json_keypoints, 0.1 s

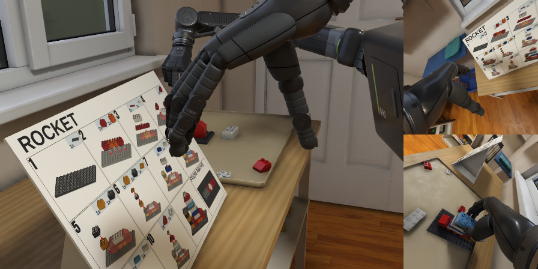R 572 -356 136, 0 0 -100, 16 99 0, 26, tips 15 26 124, 23 66 125, 6 67 125, -10 41 56, -22 41 51. L 399 422 278, 0 0 -100, -100 0 0, 96, tips 15 12 123, 21 -106 124, 4 -106 125, -13 -107 122, -28 -104 102. Base. Camera 401 788 406, 10 -94 -32, -99 -10 -3
{"right": {"points": [572.0, -355.9, 255.5, 568.5, -378.3, 135.5, 575.8, -333.3, 135.5], "thumb": [14.8, 26.0, 124.0], "index": [23.5, 66.5, 125.3], "middle": [5.6, 66.6, 125.0], "ring": [-10.1, 41.3, 56.3], "little": [-21.8, 41.5, 50.7]}, "left": {"points": [399.6, 421.9, 398.3, 341.2, 422.0, 278.5, 457.2, 422.0, 278.1], "thumb": [15.1, 12.0, 123.1], "index": [21.1, -105.7, 124.2], "middle": [4.0, -106.2, 125.3], "ring": [-12.5, -106.9, 121.6], "little": [-28.1, -104.4, 102.2]}, "base": [0.0, 0.0, 0.000]}

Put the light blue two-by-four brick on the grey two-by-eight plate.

{"right": {"points": [572.3, -355.6, 251.3, 569.3, -371.3, 131.3, 574.4, -340.8, 131.2], "thumb": [18.0, 57.9, 111.9], "index": [21.3, 50.6, 120.0], "middle": [5.2, 51.0, 118.8], "ring": [-10.1, 43.3, 55.3], "little": [-21.2, 40.8, 51.0]}, "left": {"points": [399.8, 422.0, 398.8, 341.4, 422.0, 279.0, 457.4, 422.0, 278.6]}}
